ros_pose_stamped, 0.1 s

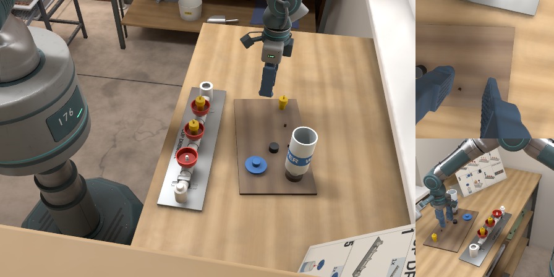R 652 247 121, 0 -2 -100, -8 100 -2, 40. Base. Camera 763 -561 795, -22 62 -75, 94 33 0
pose: {position: {x: 0.6517, y: 0.2469, z: 0.1209}, orientation: {x: -0.039, y: 0.999, z: -0.011, w: 0.001}}
gripper: {position: 0.0397}
base: {forward: 0.0000, left: 0.0000, turn_left: 0.000}

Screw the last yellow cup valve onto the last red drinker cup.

pose: {position: {x: 0.6780, y: 0.2850, z: 0.1011}, orientation: {x: -0.203, y: 0.979, z: -0.003, w: 0.004}}
base: {forward: 0.0002, left: 0.0000, turn_left: 0.000}
